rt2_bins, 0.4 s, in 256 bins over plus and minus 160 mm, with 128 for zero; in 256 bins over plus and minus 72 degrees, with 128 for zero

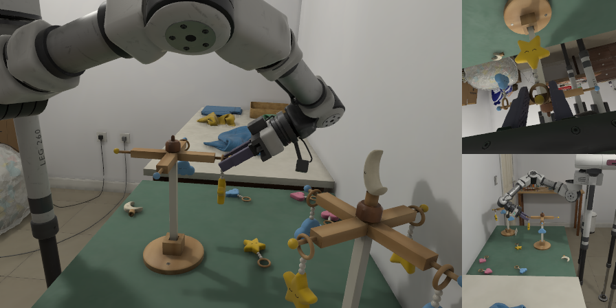R 564 196 240, -81 -14 -56, 17 -99 1, 31. Base. Camera 709 -412 456, -21 93 -30, 97 23 5

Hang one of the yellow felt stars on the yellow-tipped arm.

0 128 128 128 128 128 128 149 128 128 128
